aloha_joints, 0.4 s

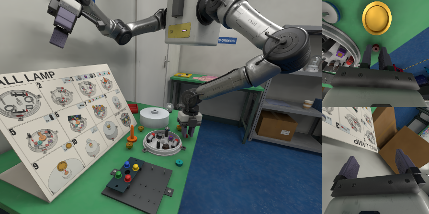R joints 67 -12 -49 55 49 -69 41, 661 185 402, 35 55 -76, -24 83 50, 94. L joints 19 65 -81 116 32 -57 136, 220 329 25, 0 0 -100, -94 35 0, 21. Torso joints 561. Base. Camera 655 778 380, -49 -79 -36, -86 51 7
[0.323, 1.137, -1.414, 2.029, 0.566, -0.999, 2.382, 0.23, 1.171, -0.202, -0.851, 0.964, 0.847, -1.206, 0.723, 1.00, 0.561, 0.000, 0.000, 0.000]

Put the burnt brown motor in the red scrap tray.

[0.436, 1.185, -1.386, 2.071, 0.711, -1.060, 2.168, 0.12, 1.171, -0.201, -0.852, 0.965, 0.847, -1.206, 0.724, 1.00, 0.561, 0.000, 0.000, 0.000]
